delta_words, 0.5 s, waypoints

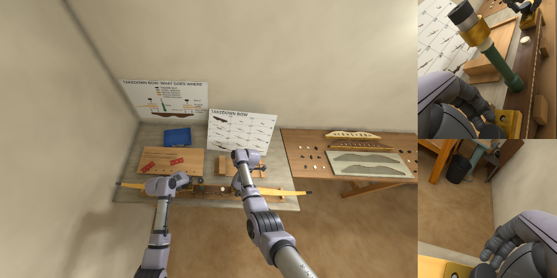R 174 854 211, 0 100 0, -40 0 -92, 38, tips 15 20 123, 23 74 125, 5 73 125, -11 40 63, -27 38 57. L -136 853 226, 0 100 0, -79 0 -61, 39, tips 15 -20 124, 23 -75 125, 5 -72 125, -11 -40 63, -27 -38 57. Base. Head 0 58. Camera 968, 0 85 53, 100 0 0

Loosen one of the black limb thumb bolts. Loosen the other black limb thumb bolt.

R right 0 cw 40 open 1t500500501i500500501m500501500r500500503l500500502 L down 1 cw 39 tipleft 1 open 1t501500500i500501500m500499500r500500503l500500503 B500500500
